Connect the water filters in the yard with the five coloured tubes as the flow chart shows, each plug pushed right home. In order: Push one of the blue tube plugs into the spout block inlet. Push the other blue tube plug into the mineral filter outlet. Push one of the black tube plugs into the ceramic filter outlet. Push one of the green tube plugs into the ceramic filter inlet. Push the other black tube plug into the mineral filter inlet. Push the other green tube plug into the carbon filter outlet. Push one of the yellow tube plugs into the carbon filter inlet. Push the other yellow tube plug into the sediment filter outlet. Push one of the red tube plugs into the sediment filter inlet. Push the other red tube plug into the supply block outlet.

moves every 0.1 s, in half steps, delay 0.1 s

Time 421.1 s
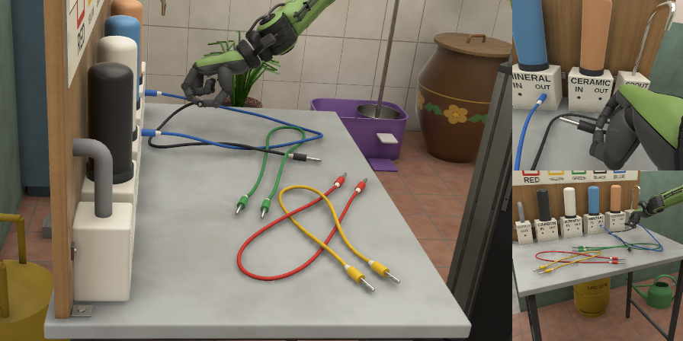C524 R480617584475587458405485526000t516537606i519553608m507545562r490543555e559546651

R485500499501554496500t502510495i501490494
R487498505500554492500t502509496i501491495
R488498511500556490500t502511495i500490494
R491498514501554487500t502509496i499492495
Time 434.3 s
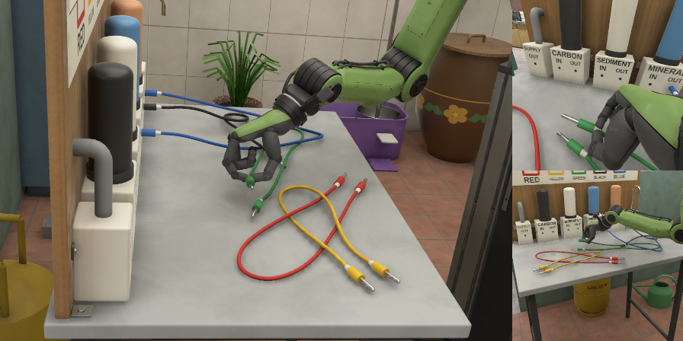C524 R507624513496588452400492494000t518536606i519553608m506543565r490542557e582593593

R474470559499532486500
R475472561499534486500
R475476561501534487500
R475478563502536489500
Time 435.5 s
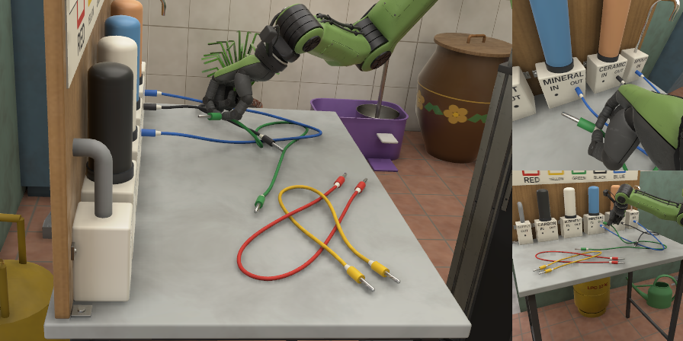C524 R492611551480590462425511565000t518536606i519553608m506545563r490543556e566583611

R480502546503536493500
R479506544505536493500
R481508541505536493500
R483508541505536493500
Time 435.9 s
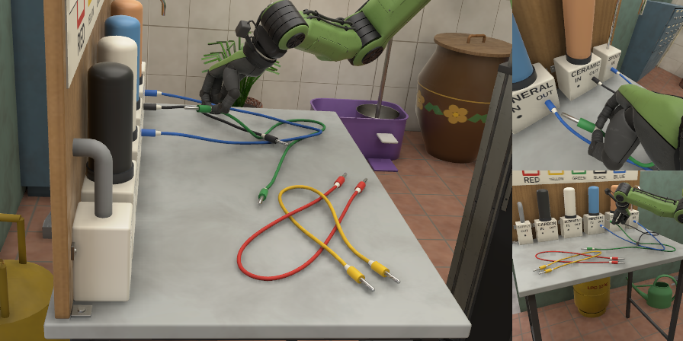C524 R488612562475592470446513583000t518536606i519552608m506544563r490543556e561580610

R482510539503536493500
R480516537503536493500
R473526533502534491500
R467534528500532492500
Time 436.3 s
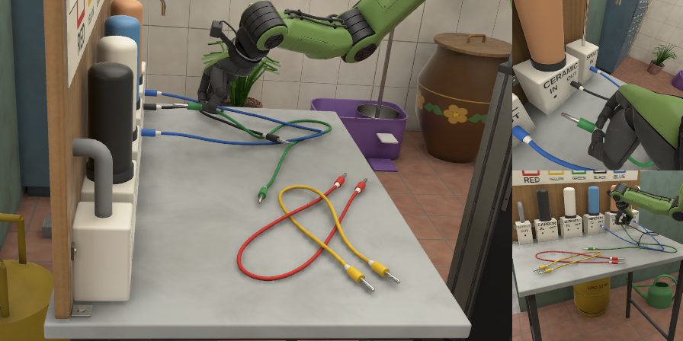C524 R483614570473594478471513595000t518536606i519552608m506544563r490543556e557578607

R463536517499520494500
R463530506497508497500
R478516501
R494504499
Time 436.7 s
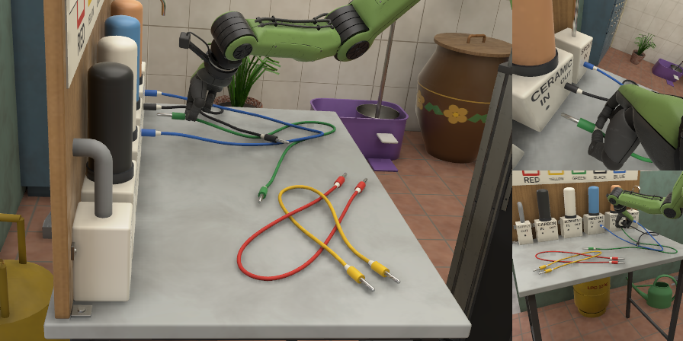C524 R476622574475595482487515598000t518536606i519552608m506544563r490543556e552576600

hold
hold
R490498500498500502500
R482498500
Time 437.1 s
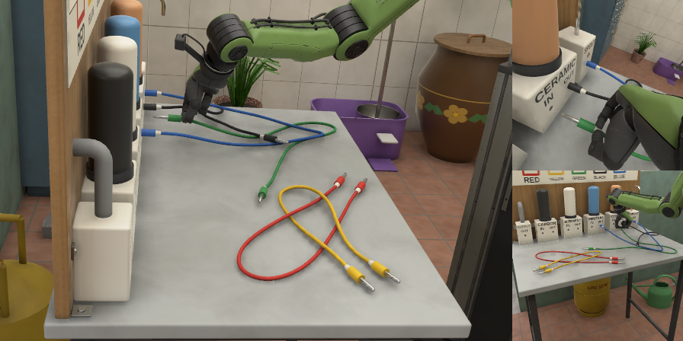C524 R475623574475595481487516598000t518536606i519552608m506544563r490543556e552576599

R479498499498500500500
R479498497498500500500
R481498496498500500500
R485498497498500500500
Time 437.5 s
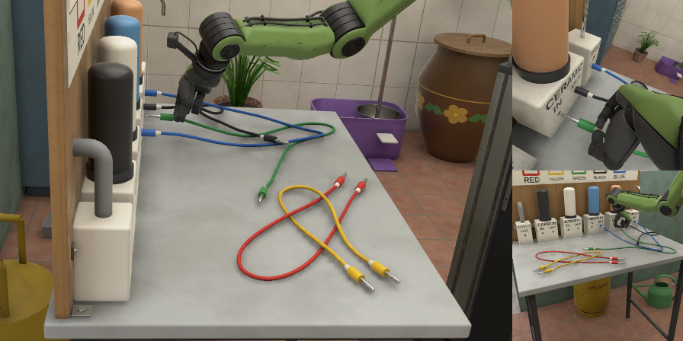C524 R470622574474594480487517598000t518536606i519552608m506544563r490543556e550574597

R489498498
hold
hold
hold
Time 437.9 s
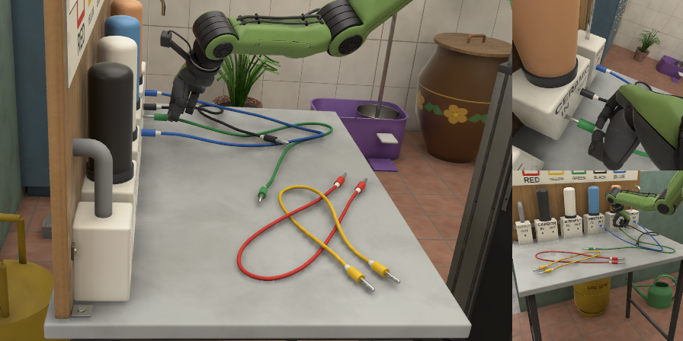C524 R468622574474594479487518598000t518536606i519553608m506544563r490543556e548573596

hold
R496496499500504498500
R489494496497508497500
R485496495497508503500
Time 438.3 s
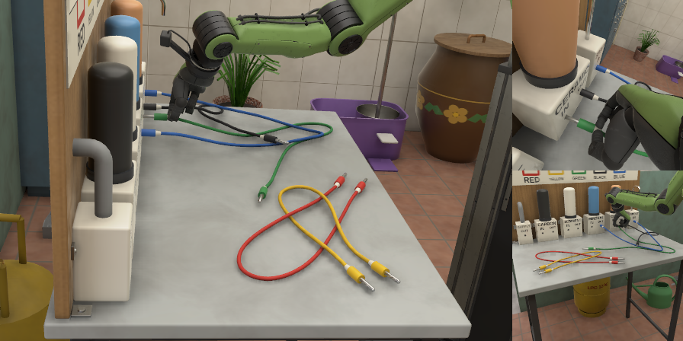C524 R468622574474594479488518598000t518536606i519553608m506544563r490543556e548572595

R483498498494504510500
R481498498493502514500
R481498498493502514500
R479496497493502514500
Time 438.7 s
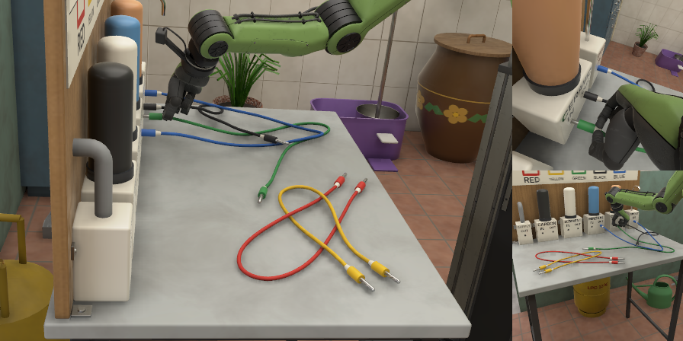C524 R465622573469592477492521597000t517536606i519553608m506544563r490543556e547572594

R472494496492502512500
R470496496
R472496496497500503500
R479494497
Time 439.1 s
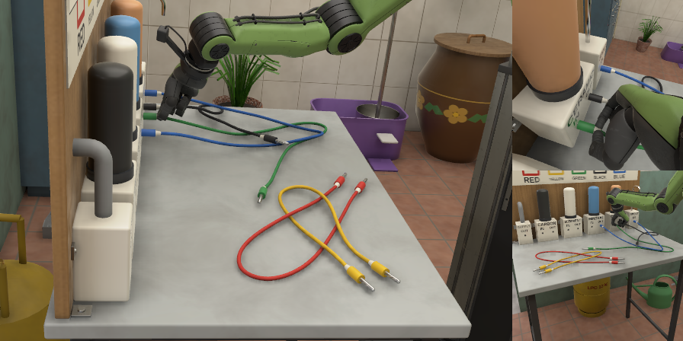C524 R462622573463589474492524597000t517536606i519553608m506544563r490543556e547572595

hold
R487494499
R496496499
R500496500500500502500
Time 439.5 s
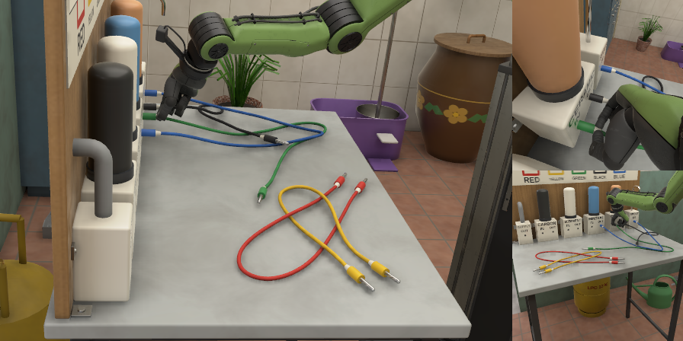C524 R462622573462589474492525597000t517536606i519553608m506544563r490543556e547572595

R504496501
hold
Rt503518489i504483488r500501500
hold
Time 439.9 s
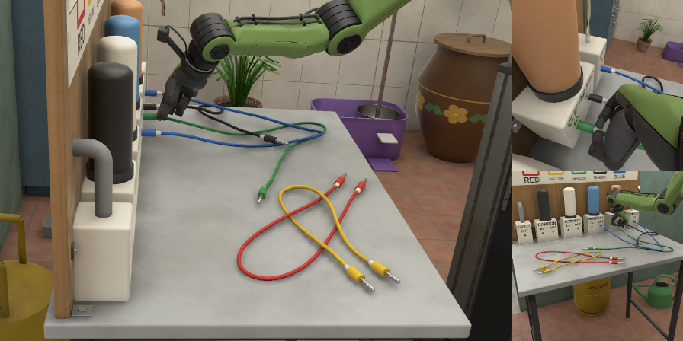C524 R462622573462589475492524597000t517536607i519553608m506544563r490543556e548572596

R504498499
Rm500501500
R502498500t502512493i503490492m500500502r500499502
R500498500t501501498i500503497m500499504r500497506
Rt500493500i498512499m500499509r500499507
Rt500492501i498514500m500499506r500499506
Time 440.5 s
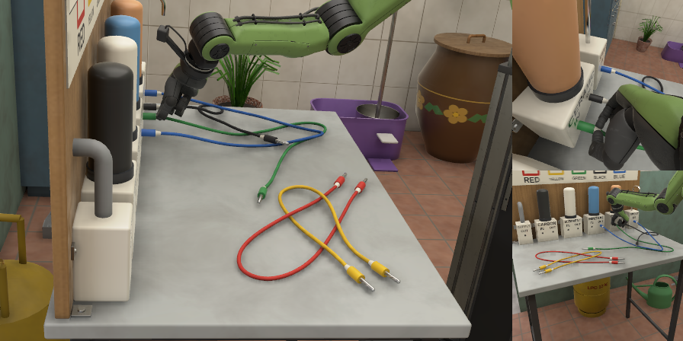C524 R462622573462589474492524597000t517535606i519555607m506544566r490541560e548572596

Rt500491502r500499505
R502494502t500496500i499504500m500500502
R512468506505500503500t500499499m500500504
R526448515508498506500
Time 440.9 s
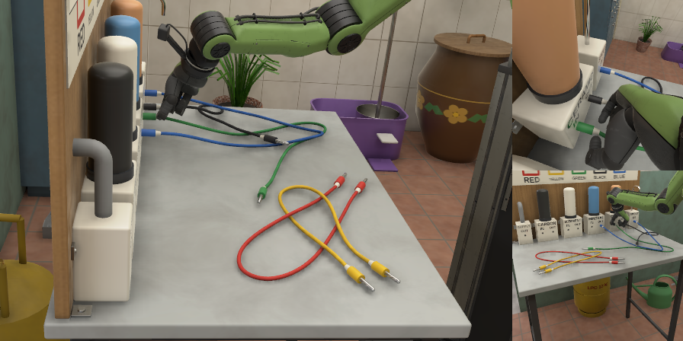C524 R462620573461589475492524597013t517527607i517567608m506543572r490540566e548572596

R549466526510492510500
R568494536513484511500
R572506537512482508500
R562504529513486503500
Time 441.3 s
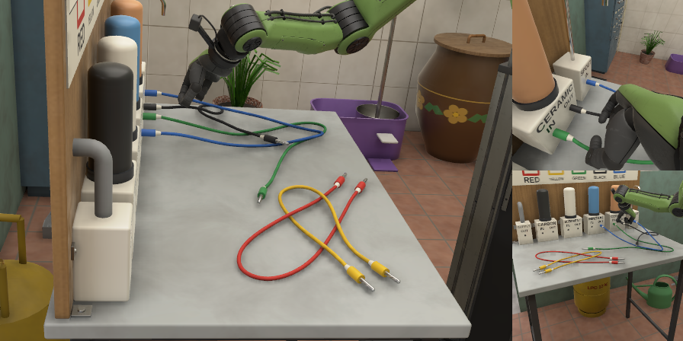C524 R474615579457588479483514597012t517527606i517567607m506543574r490540566e554575609

R537502516508492500500
hold
hold
hold
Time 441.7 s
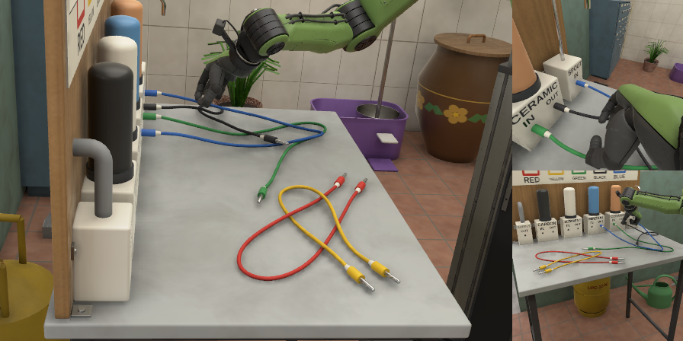C524 R480615582457588481478510597012t517527606i517567607m506543575r490540566e559576619

B499500501
B492500510
B479499526
R502498500500500500500 B464499544
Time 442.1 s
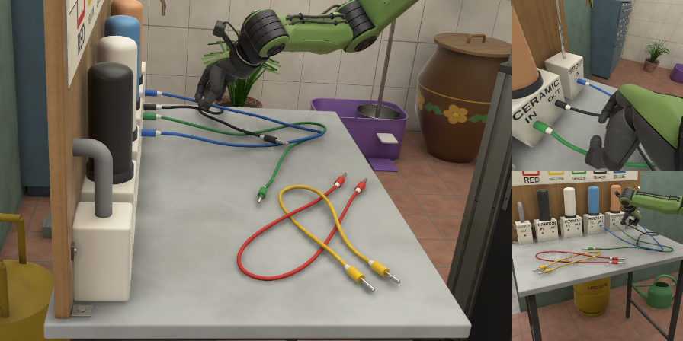C524 R481616580458588480476510596012t517527606i517567607m506543575r490540566e559576618

B454498555
R505496503 B450497561
B451497560
B458498551
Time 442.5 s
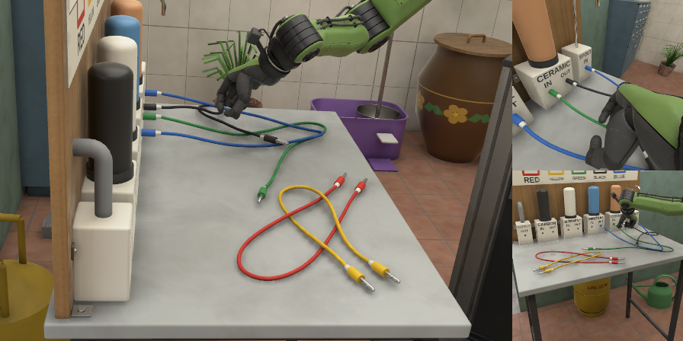C524 R495615567462588473460510591012t517527606i517567607m506543575r490540566e565576617

B469499537
B483499520
B498500511
R498504498 B511500517
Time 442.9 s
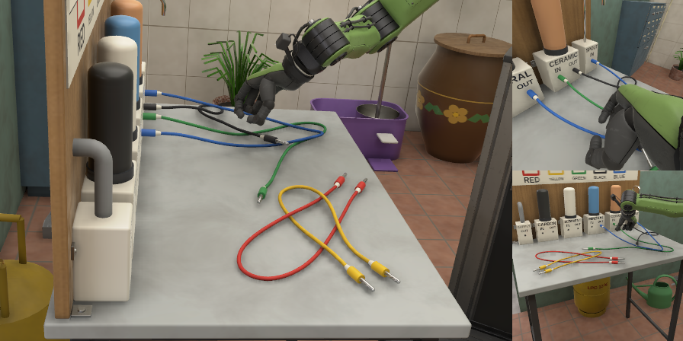C524 R504615562464588470451510587012t517527606i517567607m506543575r490540566e569576618

R498504496 B521500534
R498502494 B528501551
R501500494 B533502563
B536502567
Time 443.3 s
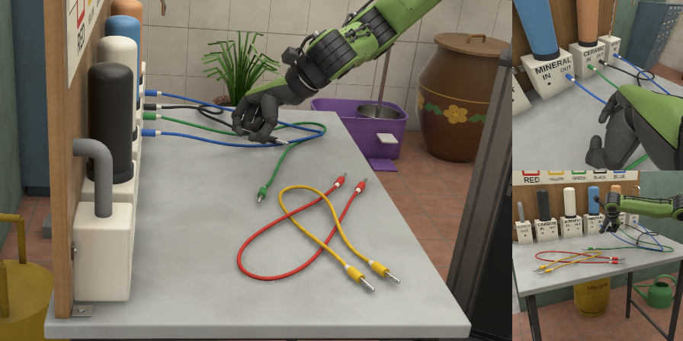C524 R505615534468588466442510581012t517527606i517567607m506543575r490540566e565576602

B536502565
B533502560
R502498501 B527501550
B519501534
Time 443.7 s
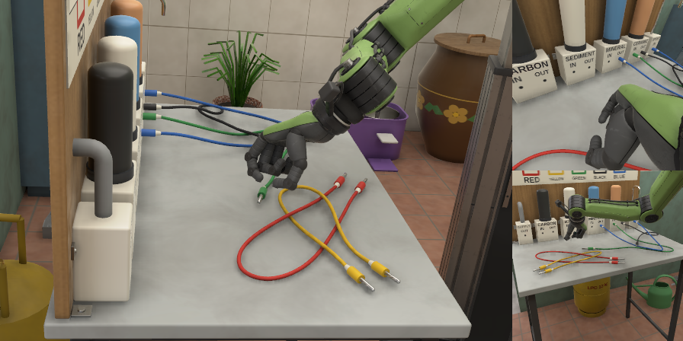C524 R516615490475589461428510568012t517527606i517567607m506543575r490540566e561576567

R500498504 B510500517
R499498506 B505500498
B507500480
B512500464
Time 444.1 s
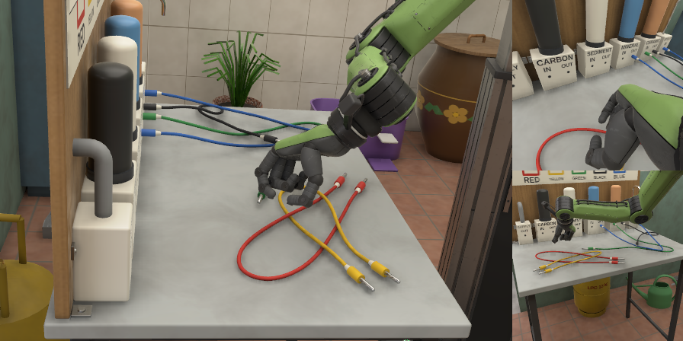C524 R518615481476588460425510566012t517527606i517567607m506543575r490540566e561576556

R499502497 B518499450
R498502499 B523499439
B526499433
B526498431
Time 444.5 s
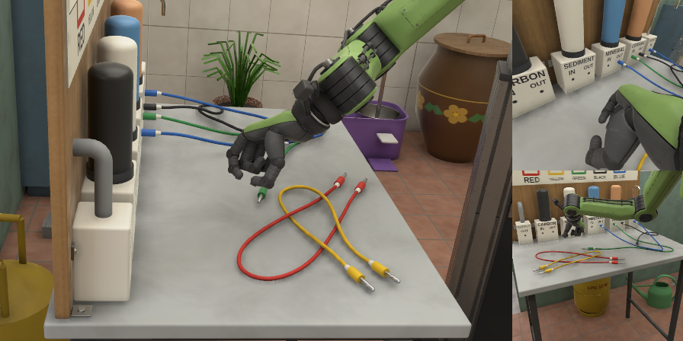C524 R504615497470588464436510577012t517527606i517567607m506543575r490540566e558576563

B525498432
B523499439
B519499450
B515499462
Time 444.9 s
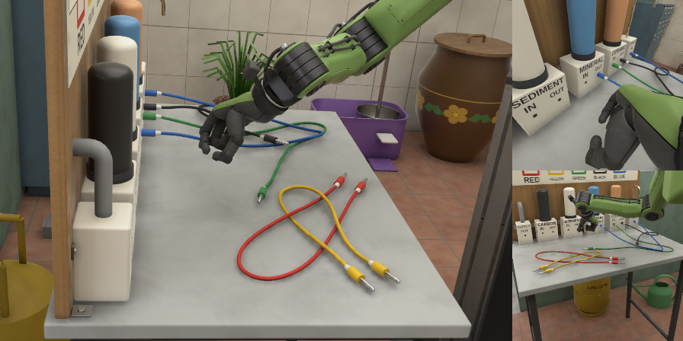C524 R489615519464588471452510587012t517527606i517567607m506543575r490540566e556576573

B509500477
R502498500
R502498498
hold
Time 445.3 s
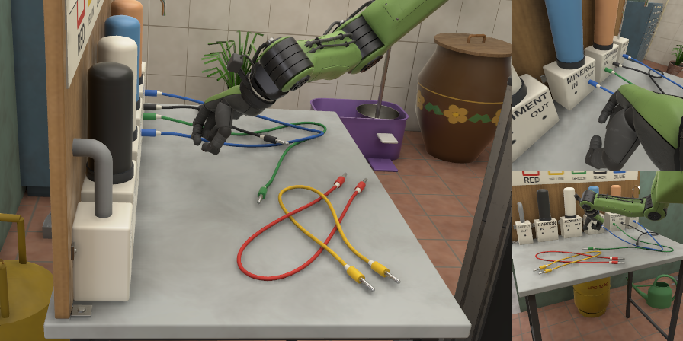C524 R486615525462588473458510590012t517527606i517567607m506543575r490540566e555576577

hold
hold
R502504502498486506500
R504506506496470514500
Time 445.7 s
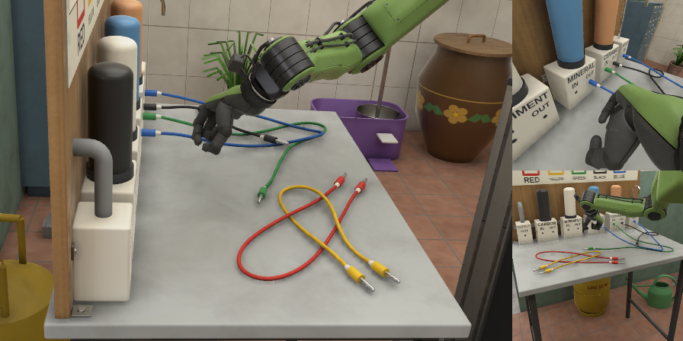C524 R486615525462588472457510589012t517527606i517567607m506543575r490540566e555576577

R504504510494458520500
R502504508492448522500
R500504506494442520500
R498504504496438516500
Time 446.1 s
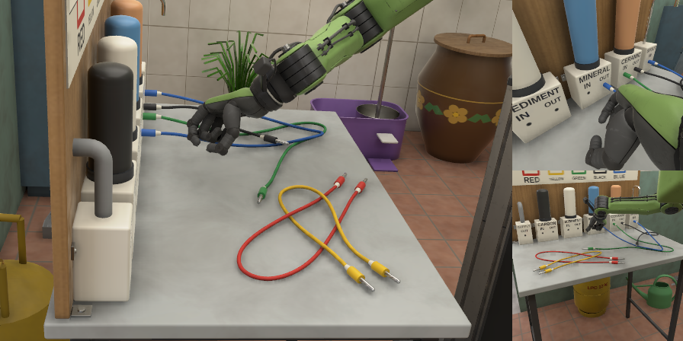C524 R486616526462581455428505569012t517527606i517567607m506543575r490540566e557570593

R500504504496436512500
R502504506498434506500
R502504508500434502500
R504504512502434498500
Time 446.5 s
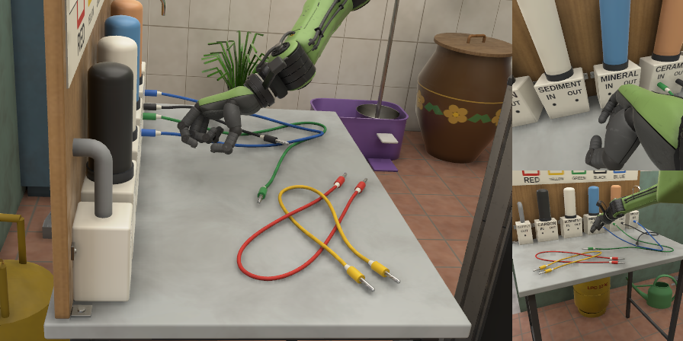C524 R487617527482578440404499528012t517527606i517567607m506543575r490540566e551553608

R508504516504434494500
R514502522502434492500
R518500532502436492500
R522498544502438492500
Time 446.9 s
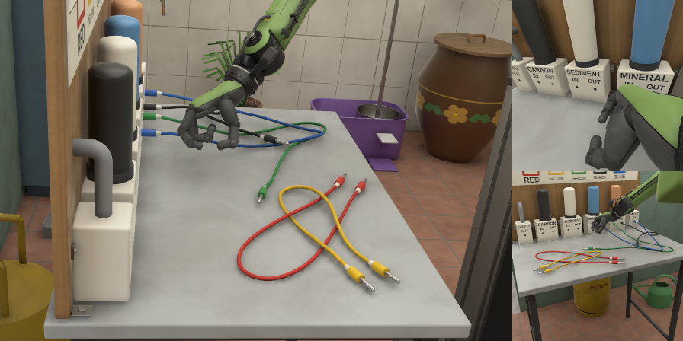C524 R491618531515579441402503479012t517527606i517567607m506543575r490540566e543535609

R529496562500438494500
R533494578498438498500
R537496594498440502500
R541498606500444506500
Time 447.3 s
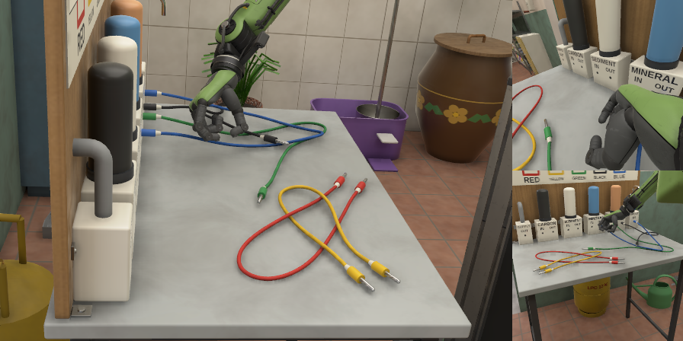C524 R498617546541579455422505437012t517527606i517567607m506543575r490540566e541529608

R543502612500450508500
R543504612502454510500
R543510606504462512500
R541518596504468516500
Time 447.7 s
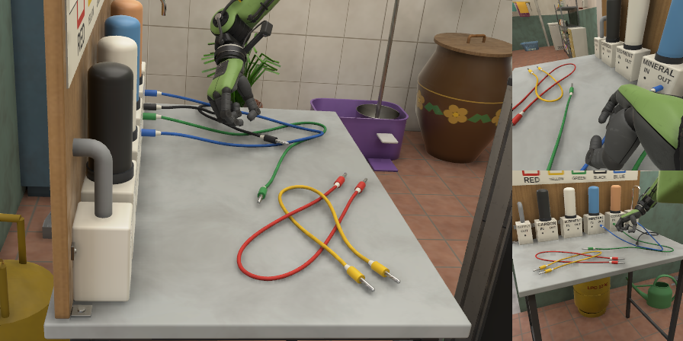C524 R507618571549583473449502414012t517527606i517567607m506543575r490540566e542528610

R533530574506480518500
R522536548508490516500
R512524522506496510500
hold
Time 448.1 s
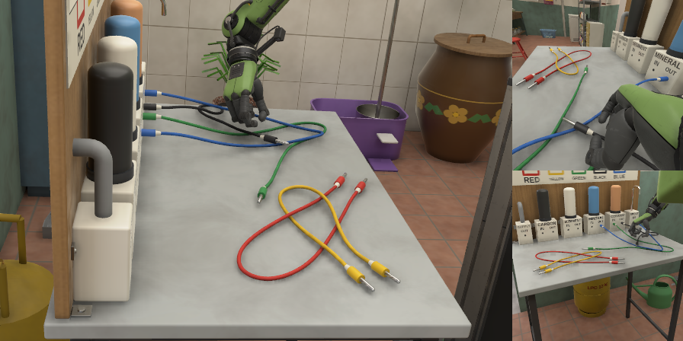C524 R513625585541589482460500408012t517527606i517567607m506543575r490540566e545529614

hold
hold
hold
R504506488500502502500t500503500i500496500
R508516476500502504500t500504499i500497499m500500499
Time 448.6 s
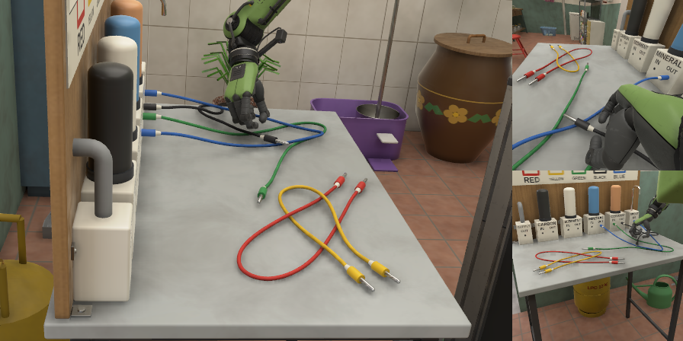C524 R513625585541590483461500408012t517527606i517567607m506543575r490540566e546529614

R510524476502504506500t500503500i500497500m499500500
R508526482504504508500t501503499i501497499m500500499r500500499
R504524490504504510500t501507497i501492497m500500497r500500497
R502520496504506508500t500499500i500499500m500501500r500501500
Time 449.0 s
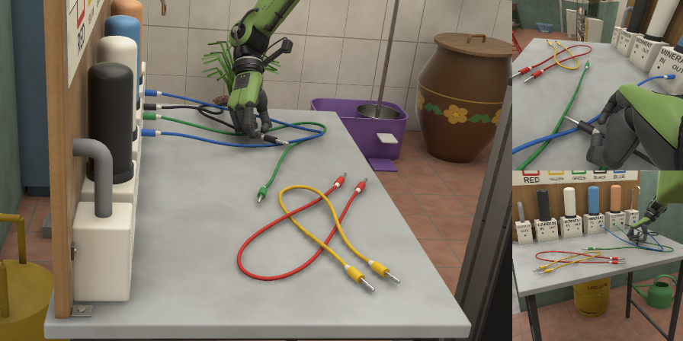C524 R514630581537592483458500409007t517531606i518563607m506543574r490540566e547530615

R502512500502504504500t500498501i500502501m500500501r500500501
R500504500i499504502
Rm500500501
hold
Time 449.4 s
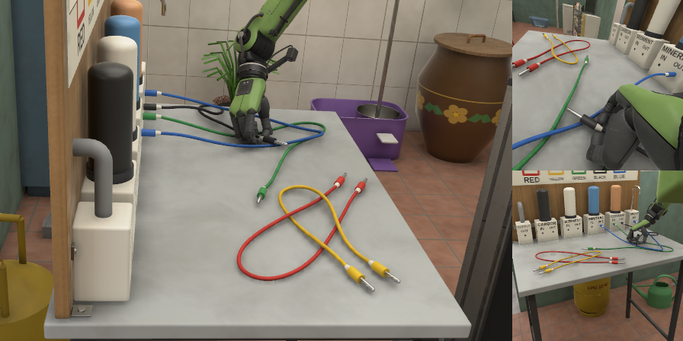C524 R514633580533593484456500410007t518531606i518562607m506543574r490540566e548531616

R500498500t499497500i499504500
R498484500498494496500
R494468502496490492500i500503500
R488464504496488492500
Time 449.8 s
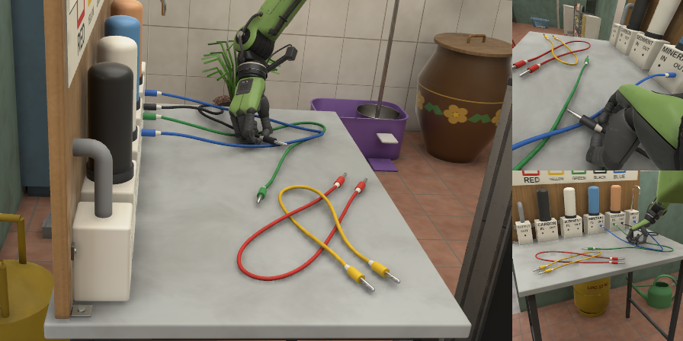C524 R514632580534593484458500409010t517529606i517566608m506544574r490540566e547530615

R486468504498488496500
R492480502
hold
hold
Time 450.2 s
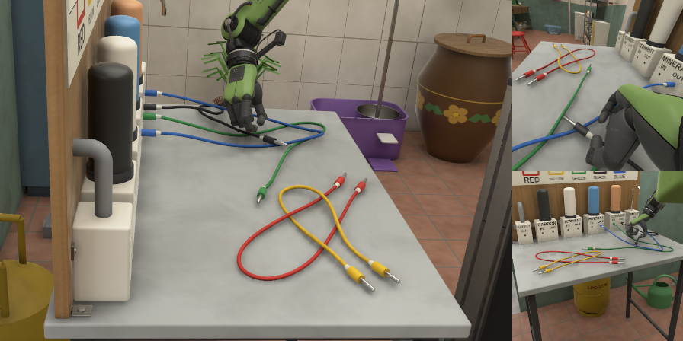C524 R512625581539591485465500406012t517528606i518567608m506544574r490540566e544527613

hold
R508510496500506498500t501501500i500499500
R514520494500512498500t501506498i501495498m500500498r500500499
R514526494502512502500t501502500i500498500m499500500r500500501
R510528496504512506500t501506498i501494498m500500498r500500498
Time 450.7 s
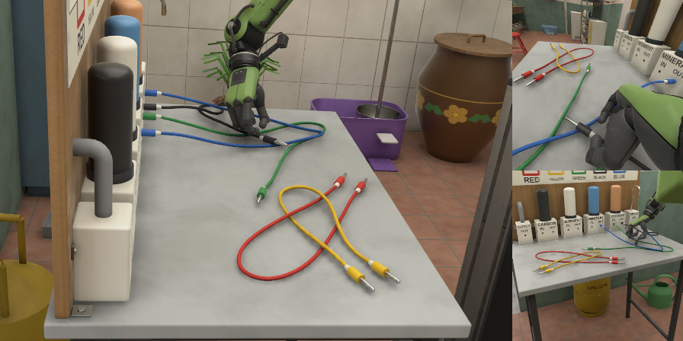C524 R513627580539591483461500408010t517530606i518565607m506544574r490540566e545529614

R504524498504510506500t500498501i500500501m500500501r500500501
R502518498502506506500t500503499i500495498m500500499r500500498
Rt499497502i499502502m500500502r500500501
Ri499501501
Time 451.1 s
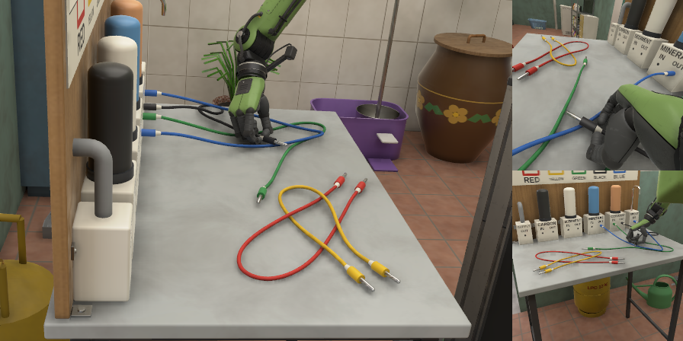C524 R514633580534592483454500411005t518532605i518562607m506543573r490540565e548531616

hold
Rt500499500
R500500500
hold
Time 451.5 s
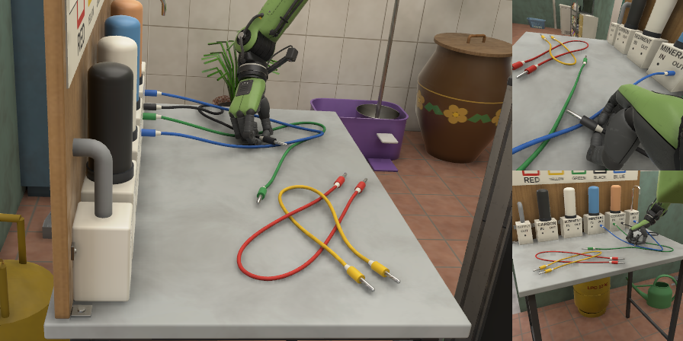C524 R514633580534593483454500411007t517531606i518563608m506543574r490540566e548531616

R500490504498498496500t500497500i500503500
R500474510496492490500
R498466518494490488500
R500468526496490490500
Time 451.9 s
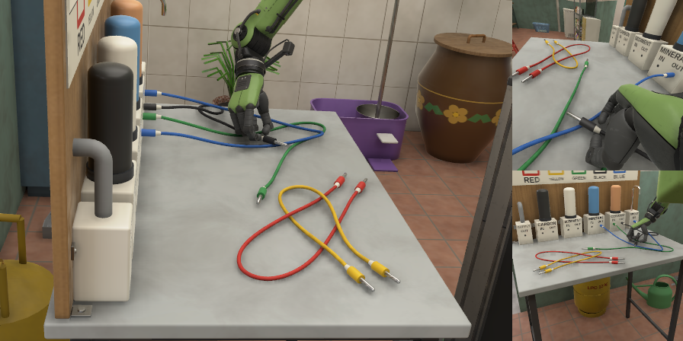C524 R514629581538591482458500409011t517528606i518565608m506543574r490540566e547530615

R502476524498494492500
R502488512498498496500
hold
hold
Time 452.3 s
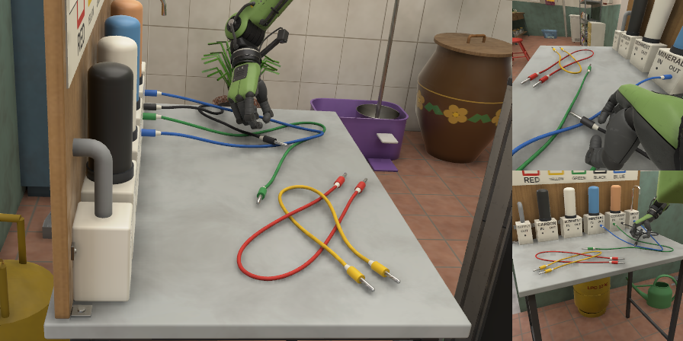C524 R515625585543588482461500408012t518528606i518566608m506543575r490540566e546529615

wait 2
R502502488502492506500t500503500i500497500
R502508478504486510500t500503499i500497499m500500499
R502516476506490514500t500503500i500498500m500500499
R502522484506496514500t500503499i500497499r500500499
